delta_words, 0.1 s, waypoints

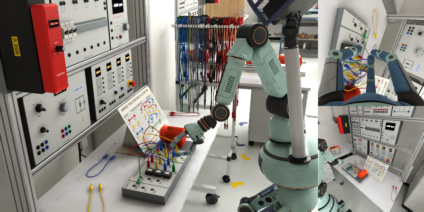R 41 668 1230, -80 58 -11, -57 -71 40, 18, tips 0 -33 146, 7 4 147, -9 5 146. Base. Camera 881, -1 36 93, 100 3 0

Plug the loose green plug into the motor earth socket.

R left 25 up 15 near 17 tipaway 17 ccw 21 tipright 1 open 1t500499500i500500500m500500500 B500500500
